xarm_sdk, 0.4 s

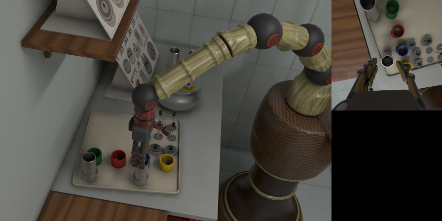R 754 227 167, -2 0 -100, -43 -90 1, 62. Camera 883 1023 1168, -17 -70 -69, -98 15 9
arm.set_servo_cartesian([753.7, 227.2, 166.9, 179.5, 0.7, -25.7])
arm.set_gripper_position(401)

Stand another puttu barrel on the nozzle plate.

arm.set_servo_cartesian([753.9, 225.0, 147.9, 179.5, 0.7, -25.7])
arm.set_gripper_position(382)
